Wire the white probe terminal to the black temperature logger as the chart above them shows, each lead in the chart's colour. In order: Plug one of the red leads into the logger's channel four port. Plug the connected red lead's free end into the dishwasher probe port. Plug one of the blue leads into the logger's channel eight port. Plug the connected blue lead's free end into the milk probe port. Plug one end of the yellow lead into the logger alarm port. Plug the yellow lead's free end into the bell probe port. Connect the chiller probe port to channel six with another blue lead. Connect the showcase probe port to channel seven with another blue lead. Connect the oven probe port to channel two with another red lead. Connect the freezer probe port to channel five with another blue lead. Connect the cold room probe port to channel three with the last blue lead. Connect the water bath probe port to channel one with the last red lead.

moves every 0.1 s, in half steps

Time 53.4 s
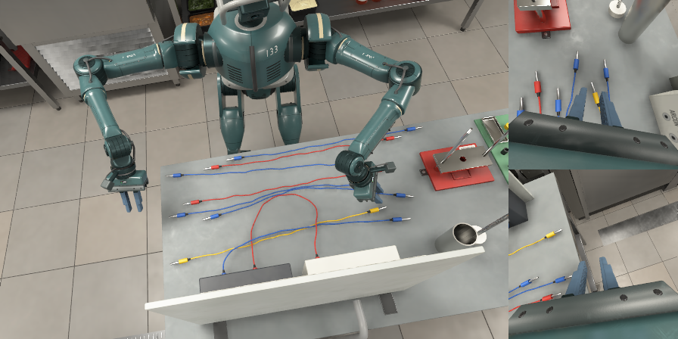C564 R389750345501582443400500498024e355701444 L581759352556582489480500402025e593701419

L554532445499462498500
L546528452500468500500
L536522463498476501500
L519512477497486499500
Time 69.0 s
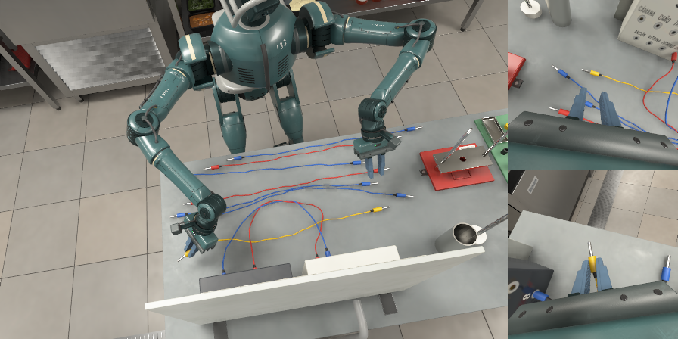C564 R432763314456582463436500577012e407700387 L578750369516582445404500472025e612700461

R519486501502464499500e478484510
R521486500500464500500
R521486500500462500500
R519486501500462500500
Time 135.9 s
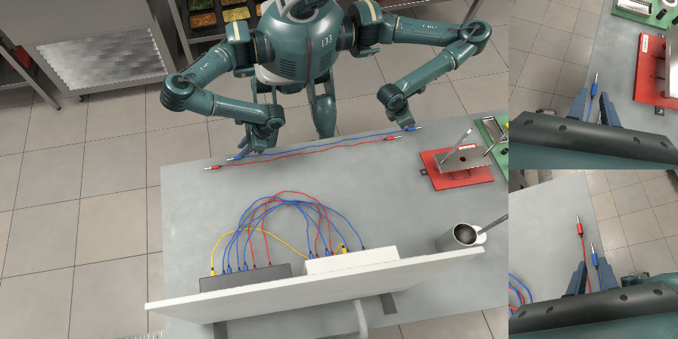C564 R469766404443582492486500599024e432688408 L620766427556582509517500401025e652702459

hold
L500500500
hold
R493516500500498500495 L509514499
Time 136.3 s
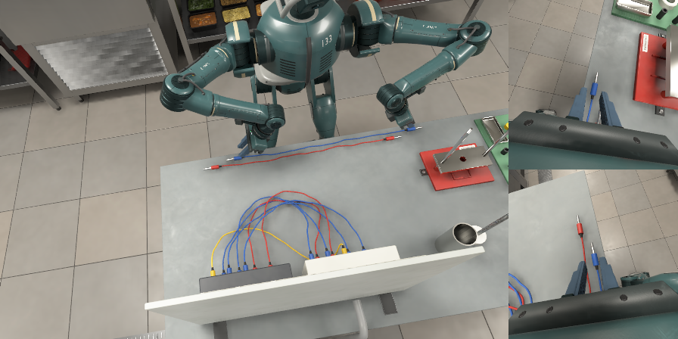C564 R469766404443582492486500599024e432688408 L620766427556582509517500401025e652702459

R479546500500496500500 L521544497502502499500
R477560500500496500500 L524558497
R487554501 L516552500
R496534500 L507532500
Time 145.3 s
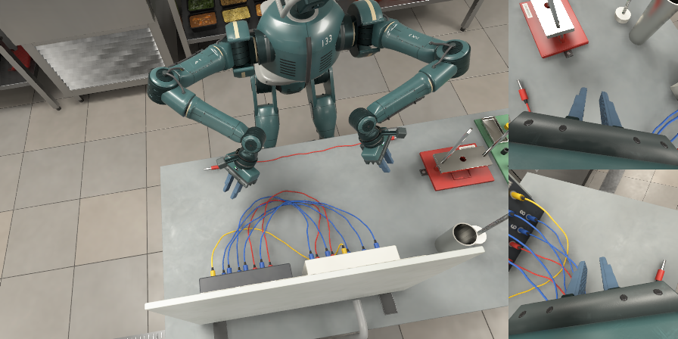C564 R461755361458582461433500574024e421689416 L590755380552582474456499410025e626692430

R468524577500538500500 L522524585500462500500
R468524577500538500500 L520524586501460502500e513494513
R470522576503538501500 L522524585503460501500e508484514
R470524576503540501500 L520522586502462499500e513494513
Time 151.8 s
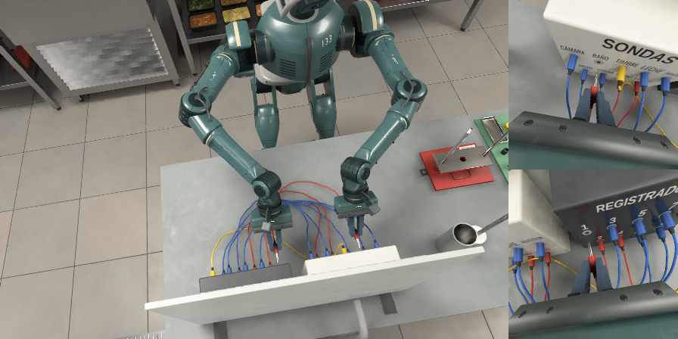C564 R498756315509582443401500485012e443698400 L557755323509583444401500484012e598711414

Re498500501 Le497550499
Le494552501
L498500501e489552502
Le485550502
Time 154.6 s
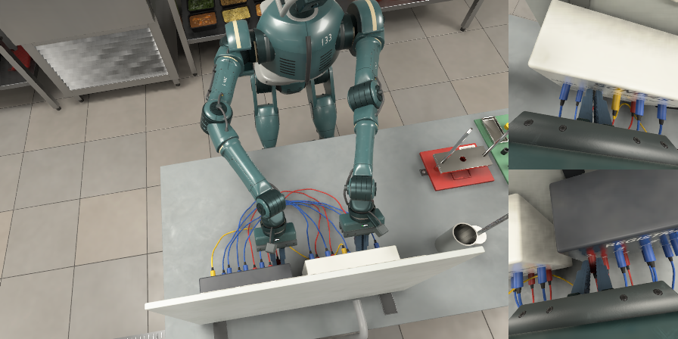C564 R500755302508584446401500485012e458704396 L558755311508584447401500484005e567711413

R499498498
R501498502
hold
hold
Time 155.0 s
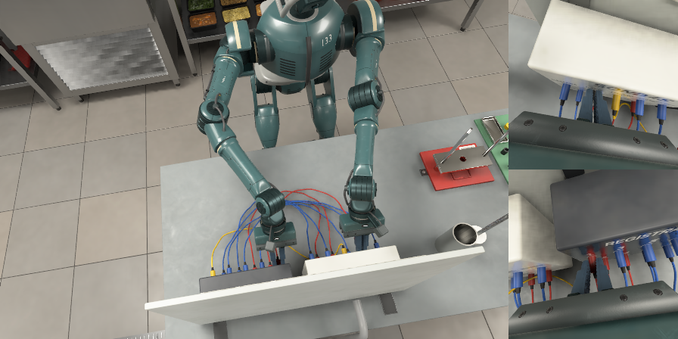C564 R500756303508582444401500485012e456703396 L558755311508585448401500484005e567710413

R503498501499500498512 L507500484e500500500
R501496502 L505500485493500500500e498496501
R500490507 L502498487e525534495
R496490509 L502500496e561576490
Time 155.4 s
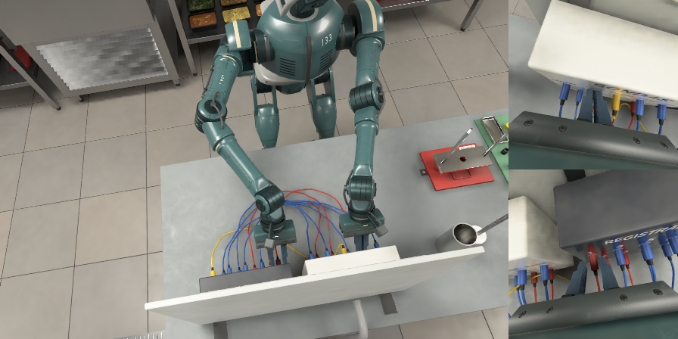C564 R500754304509582444401501485024e454702396 L558755311509584447401500484005e568712413

R496484516 L502500503e563576493
R493476527501500502504 L501500513e548550499
R487472538 L495492531e549540501
R483474542500500500506 L495484547e560538504
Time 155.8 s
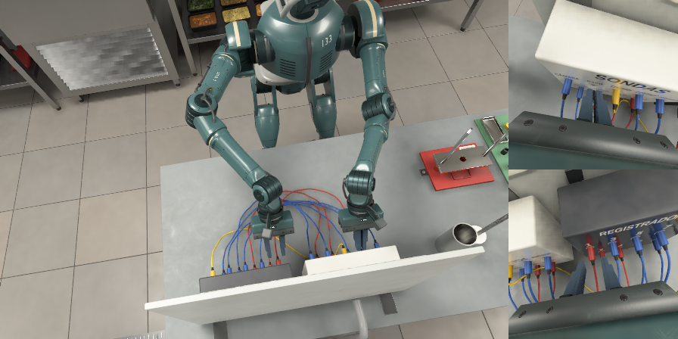C564 R498749310508582443401500485033e448698399 L558753314509583444401500484005e580725412

R476484546 L508488558505494501500e565530508
R473486548500500500505e448476526 L525494562508488502500e571514507
R472490551e449478528 L544502562513482502500e573502510
R472486551502500499506 L557508562515478503500e567498512
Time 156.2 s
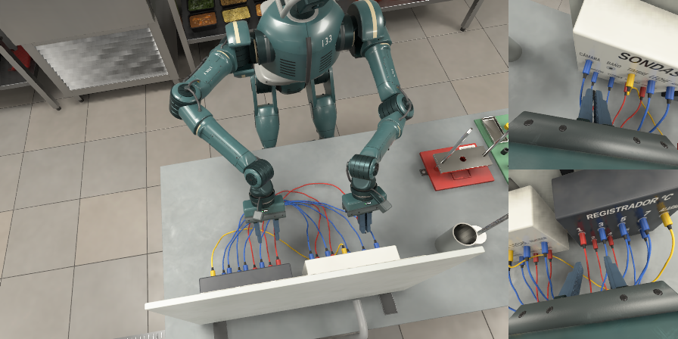C564 R493746320509582443401500485044e437693404 L565752327513585450403500475005e594729414

R470488552 L564514558516476504500
R471488549500500500505 L563520556515476505500
R473488548500500500500 L556528553515476505500
R472488551502500499506 L550538550516476507500e546512519
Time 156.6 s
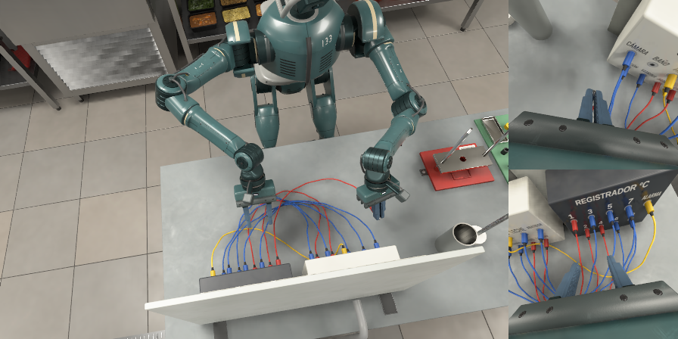C564 R487743331509582443401500485055e427691410 L577756338517591461409499458005e606732418

R471488549 L543544542516476507500
R473490548501500502503 L538546538513478506500
R476492542 L531542533510482506500
R481492534 L524534525508486505500
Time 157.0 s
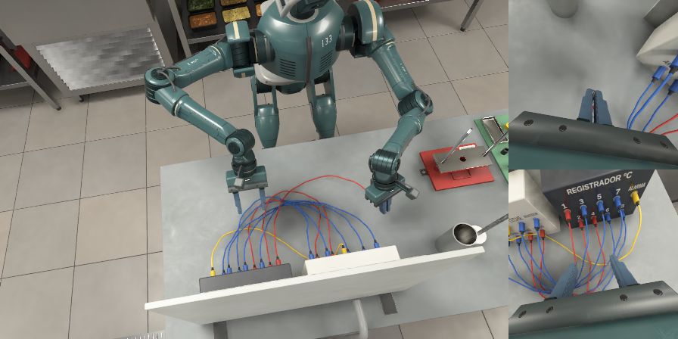C564 R481741341508582443401500485059e418691417 L584765345518594472416499445005e613735421

R489494520 L514520515506492503500
hold
hold
hold
hold
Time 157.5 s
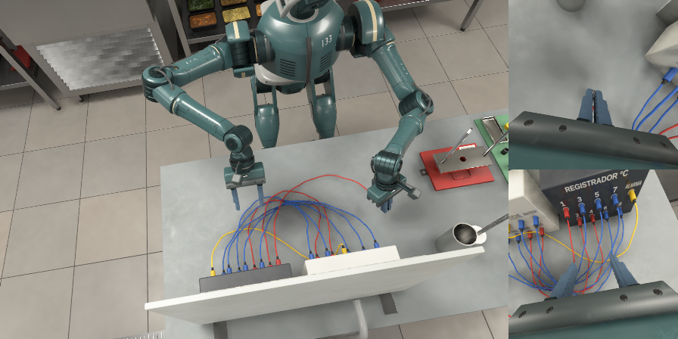C564 R480740342508582443401500485059e416691419 L585767347518595474418500443005e614736422

L502500499 B500499500
L507500500 B500497500
L512500500 B500495500
L514500504 B500492500
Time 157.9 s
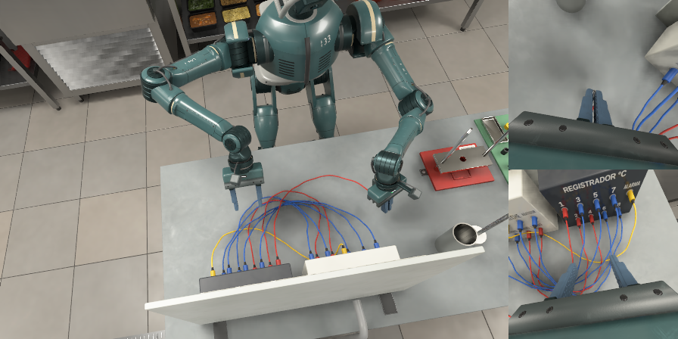C564 R479740342508582444401500485059e415691419 L586767346518595474418500443005e614736423

L518500503 B500490500
L521500504 B500489500
L525500504 B500488500
L528500504 B500486500
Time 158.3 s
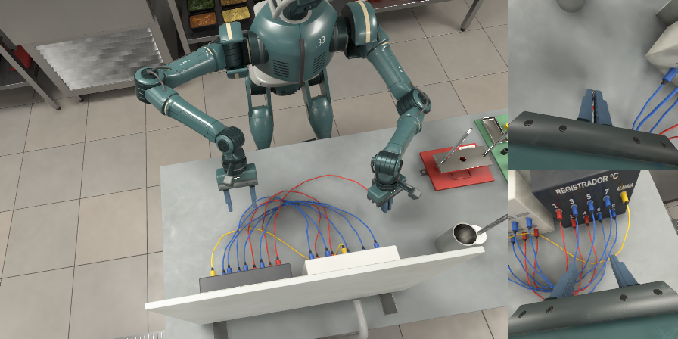C564 R474740341508582444401500485059e411691418 L586767347518595474418500443005e612736423

L530500503 B500485500
L530500503 B500484500
L533500504 B500484500
L534498506 B500484500
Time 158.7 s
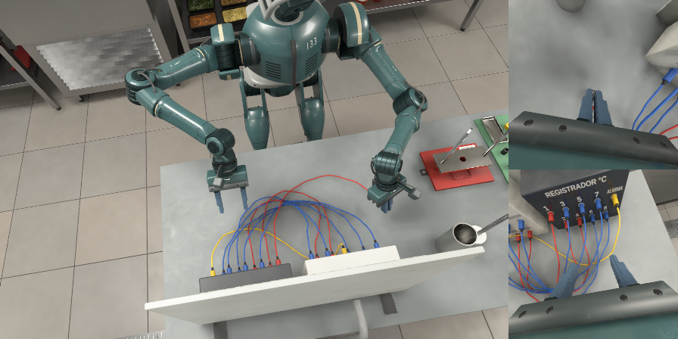C564 R467740340508582444401500485059e404691417 L586767346518595474418500443005e610736425

L531498505 B500484500
L531500505 B500484500
L528500504 B500485500
L528500504e512506512 B500486500
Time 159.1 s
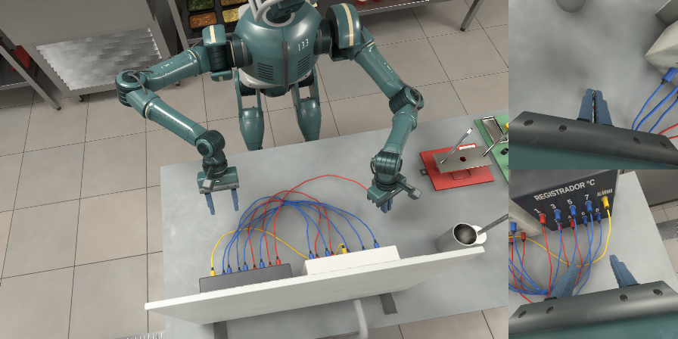C564 R461740339508582444401500485059e398691416 L586767346518595474417500443005e607736426

R500500500 L525500504 B500487500
L521502504 B500489500
L518500503 B500491500
L515500503 B500493500
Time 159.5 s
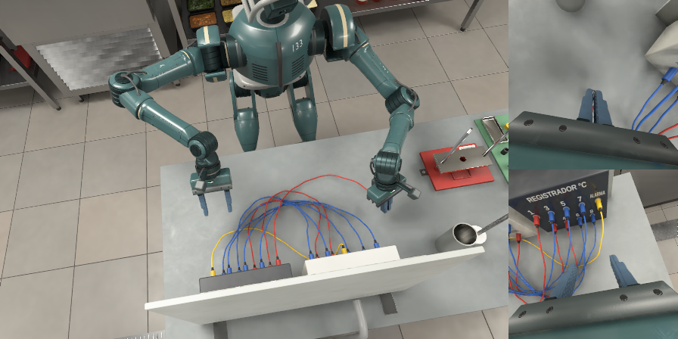C564 R457740339508582444401500485059e393691415 L586767347518595474418500443005e604737427

L510500501 B500495500
L505500501
hold
hold
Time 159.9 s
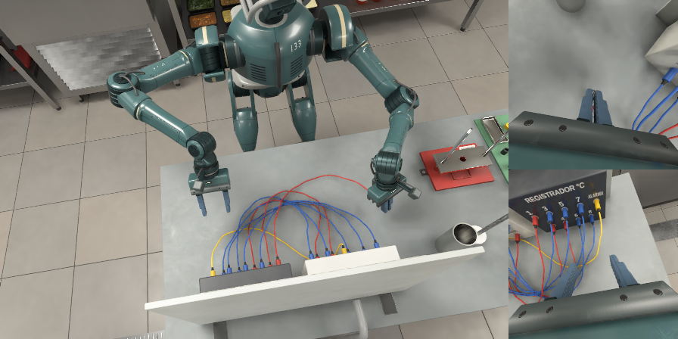C564 R456740338508582444401500485059e392691415 L586767347518595474418500443005e604736428

hold
hold
Le504492500
Le513476502
L500500500e520456502
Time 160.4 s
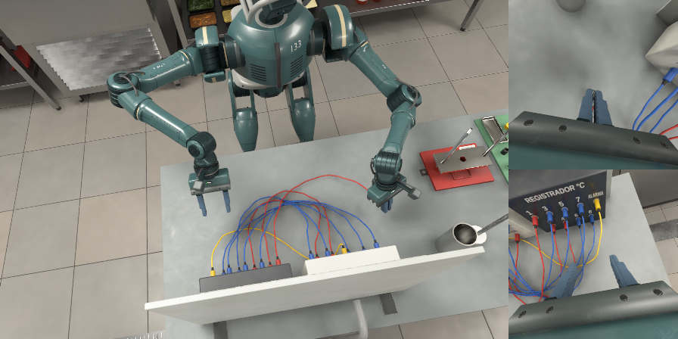C564 R456740338508582444401500485059e392691415 L586767346518595474418500443005e605734428

Le521450504
L501500502e518452503
L501502502501500502500e514456504
Le510454501
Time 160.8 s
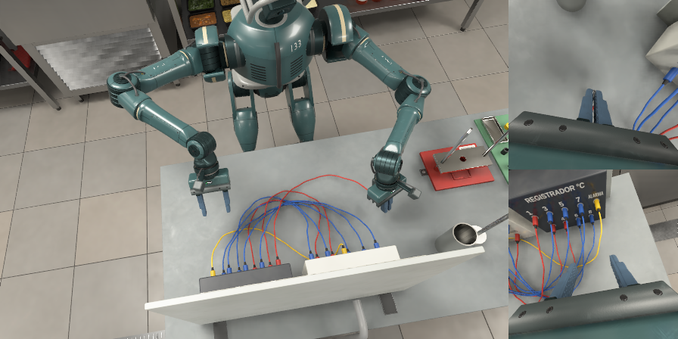C564 R456740338508582444401500485059e392691415 L586767347518595474418500443005e609724428

Le506450499
Re500502500 Le505448501
Re498502501 Le503448501
L501500502e501452502
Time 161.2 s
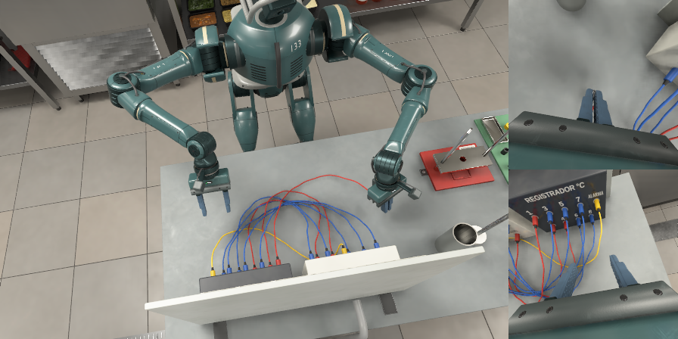C564 R456740338508582444401500485059e392691415 L586767346518595474418500443005e610714429

Le497454499
Le492450498
Le489452497
L501498502
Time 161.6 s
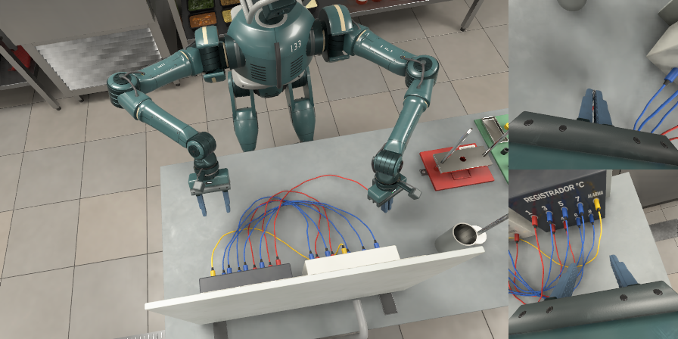C564 R456740338508582444401500485059e392691415 L586767346518595473417500444005e608704428

hold
hold
hold
hold
L498524501506498503500e490504492
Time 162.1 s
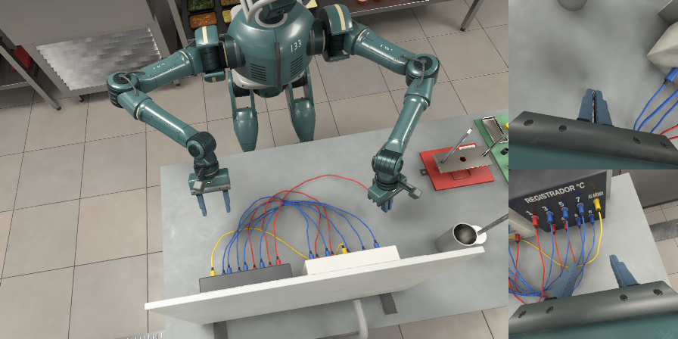C564 R456740338508582444401500485059e392691415 L586767347518595473417500444005e608703428

L498544501510498506500
L498546501509500504500
L501532502
L500518500
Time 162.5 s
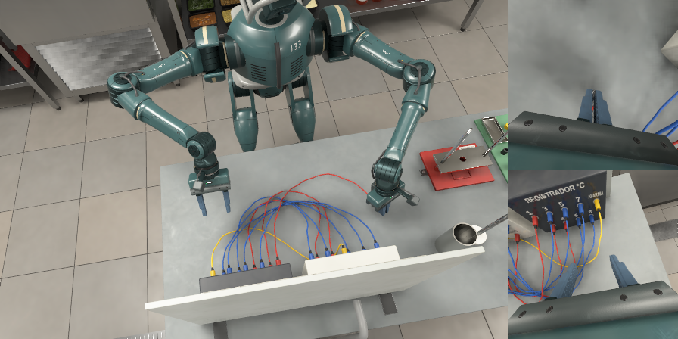C564 R456740338508582444401500485059e392691415 L586775347515597479418501443005e606706426

L500506500500500500519
hold
hold
L500500500
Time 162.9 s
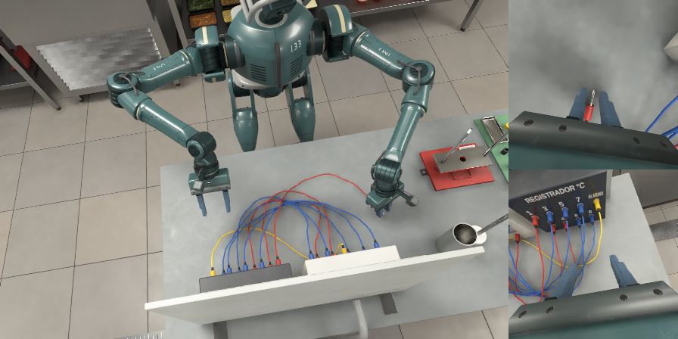C564 R456740338508582444401500485059e392691415 L585776347515597479418501443024e606706426

L500498500
L499484503494500497500
L497468506486500492500
L491464517481502488500
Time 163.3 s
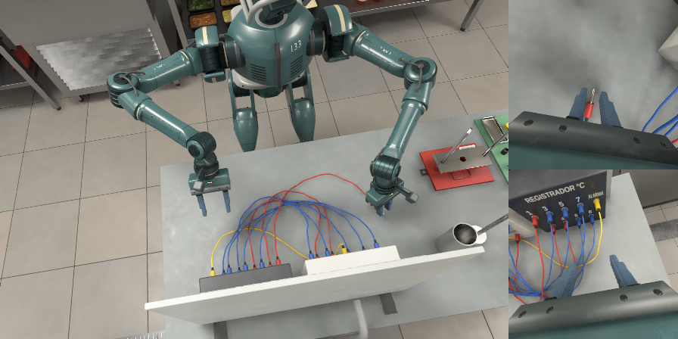C564 R456740338508582444401500485059e392691415 L585773348518595475418500443024e608704428

L483472526479504484500
L478478534476506484500
L477482536475506485500
L480486533480504489500
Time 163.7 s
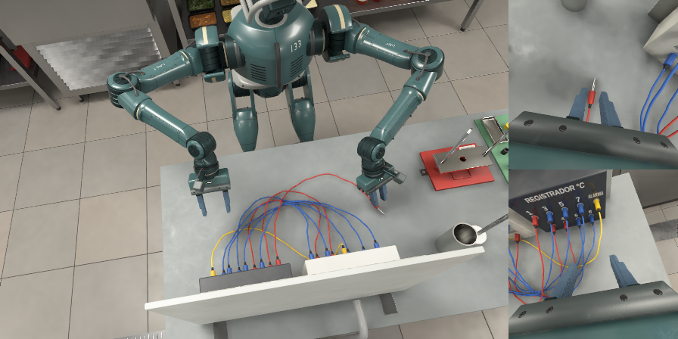C564 R456740338508582444401500485059e392691415 L581767354527587458416500446024e613700433

L485490525485504490500
L491494512
L496498505497500499500
hold
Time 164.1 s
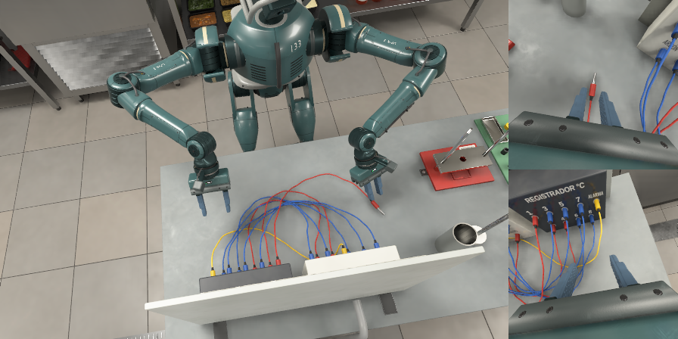C564 R456740338508582444401500485059e392691415 L579766357530582451415500447024e614699435

L500502500500500500500
hold
L502506499
L507530489502496499500
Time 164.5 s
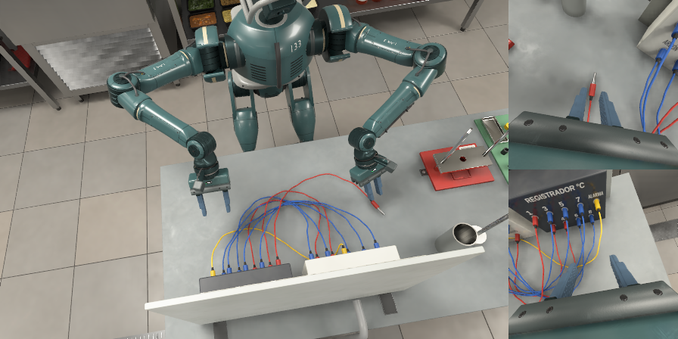C564 R456740338508582444401500485059e392691415 L579766357530582451415500447024e614699435

L513556479501494497500
L509560481
L506544490
L502522499
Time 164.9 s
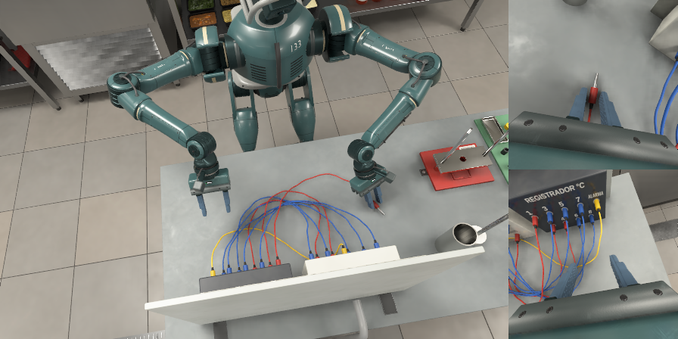C564 R456740338508582444401500485059e392691415 L581777354532582453416501445024e611704431

L502508499
hold
L501506502501500502477
hold
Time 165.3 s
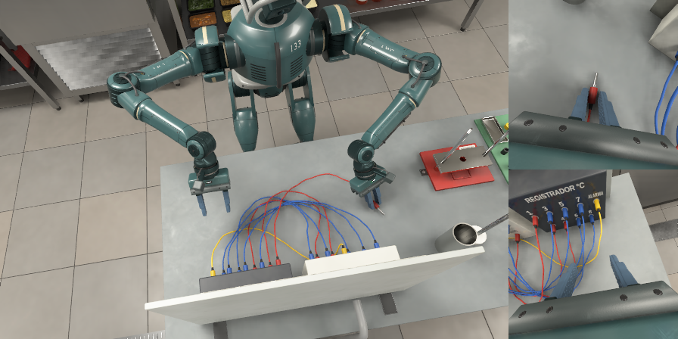C564 R456740338508582444401500485059e392691415 L581777353531582452416500446015e612705431

L503506501502498499500
hold
hold
hold
L503486505
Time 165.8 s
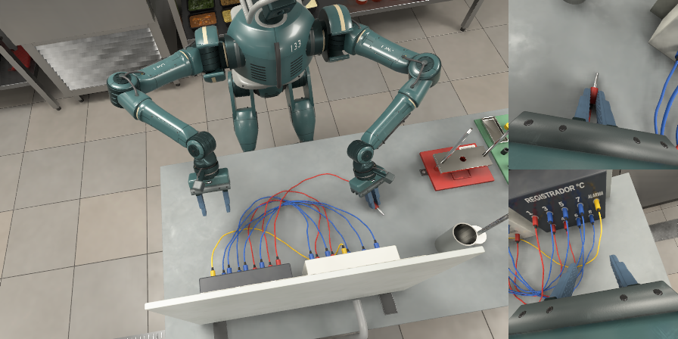C564 R456740339508582444401500485059e392691415 L581777354532582452417500445013e611705431

L501462506e502474508
L490432499500504500500
L479420492500510500500
L464424475501520502500
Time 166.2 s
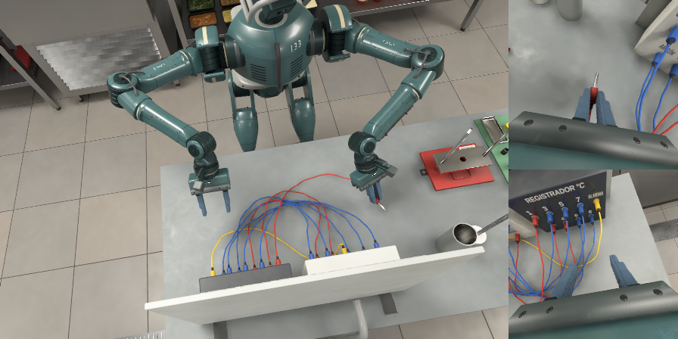C564 R456740338508582444401500485059e392691415 L578763353530582451414501449013e612699433

L451434457501528502500
L442444444500534500500
L441454439500536500500
L440470433500532500500
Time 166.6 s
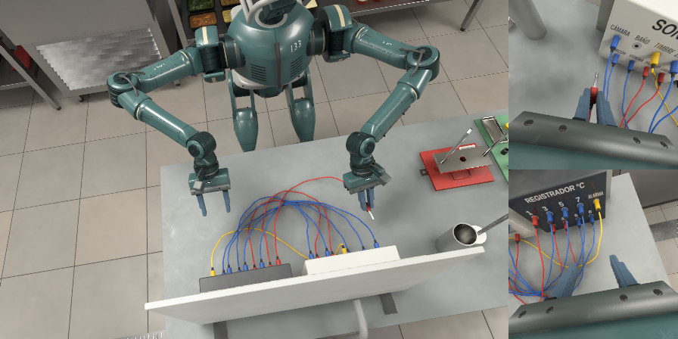C564 R456740338508582444401500485059e392691415 L566752341517583446404501471013e606695429

L442488429500528500500
L450508427500520500500
L464516431498514501500
L482518446
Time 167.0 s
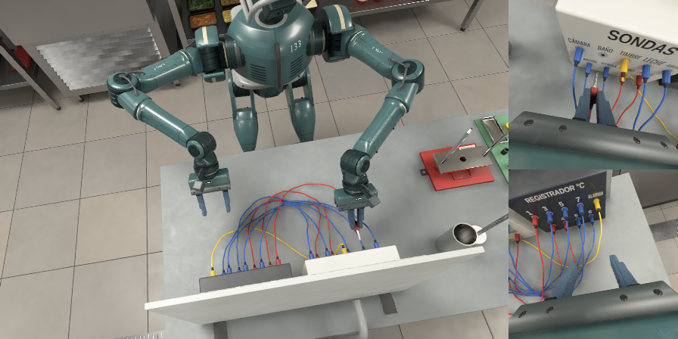C564 R456740338508582444401500485059e392691415 L557754327509583445401501484013e595698420

L497512460
L503506477
hold
hold
L501500502
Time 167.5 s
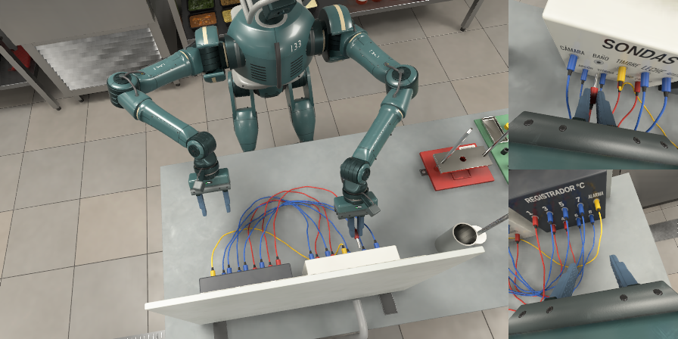C564 R456740338508582444401500485059e392691415 L557755323509583444401500484013e591701417

L502500499
L504498491
L505498481500502500500
L504498475
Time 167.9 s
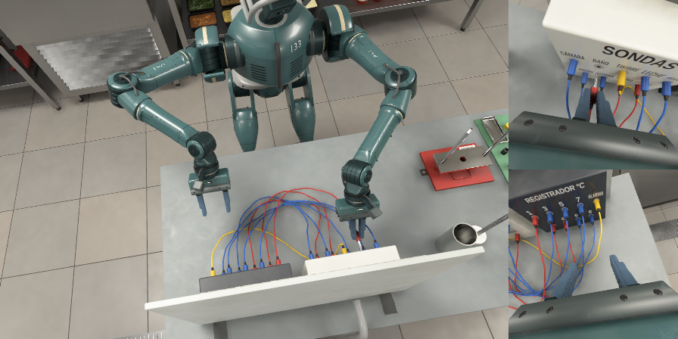C564 R456740338508582444401500485059e392691415 L558755320509583444401500485013e590701417

L504500475
L503500473
L504498472
L505498469
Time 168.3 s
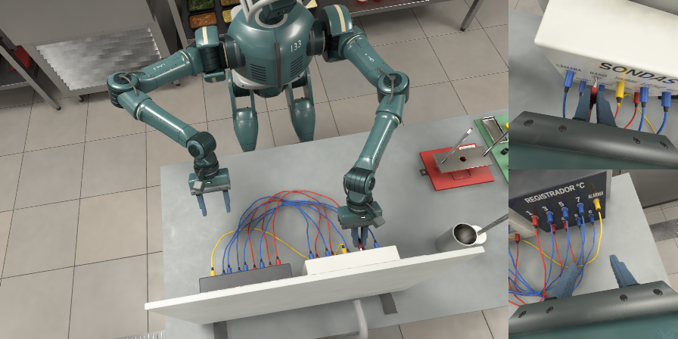C564 R456740339508582444401500485059e392691415 L558755315508583445401500485013e585703414

L505498465
L506498459
L507496457495500499500
L507496464
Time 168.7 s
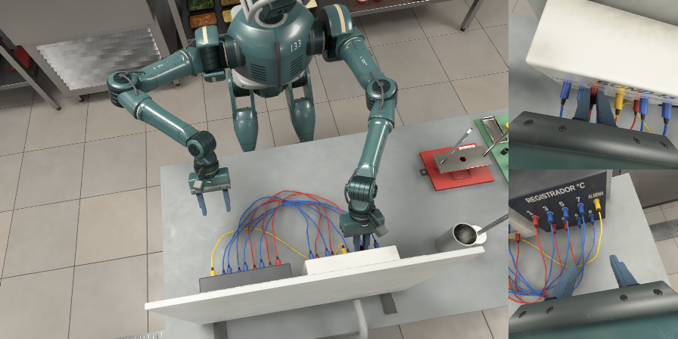C564 R456740339508582443401500485059e392691415 L559755311509584447401501485013e577706411

hold
hold
hold
L503496489
L501496502493500500500
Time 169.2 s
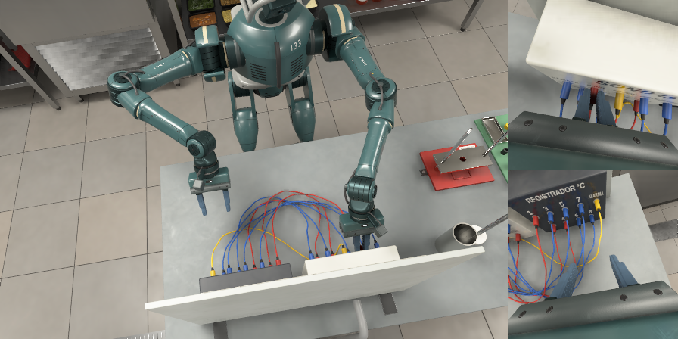C564 R456740339508582443401500485059e392691415 L559755311509584447401501485013e578706411

L499496503
L499496503
hold
hold
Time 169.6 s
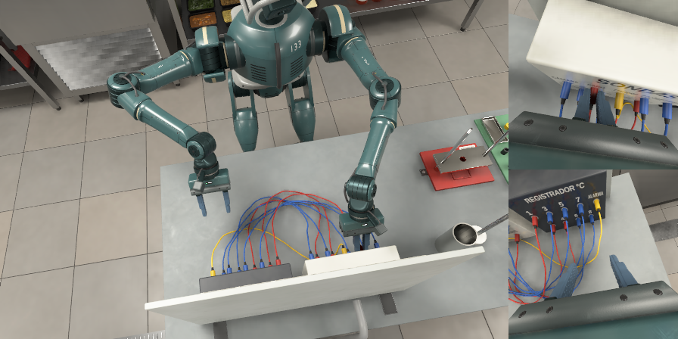C564 R456740338508582444401500485059e392691415 L559755311509583445401500485013e580706412

L499496503498500501512
hold
L501496502
hold
L501498502
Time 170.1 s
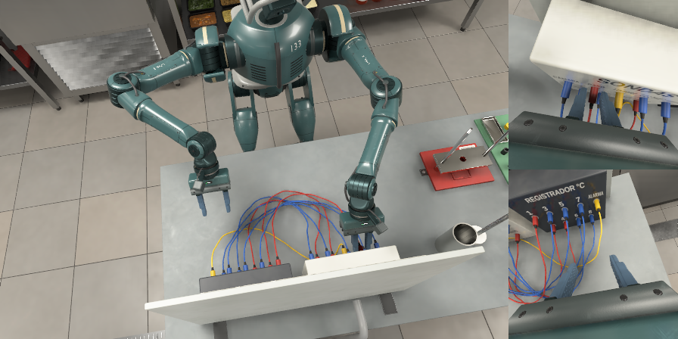C564 R456740338508582444401500485059e392691415 L559755311509583444401500485025e581705412

L498488513
L496474525500500500506
L496464549
L497462569500500500517e561450536
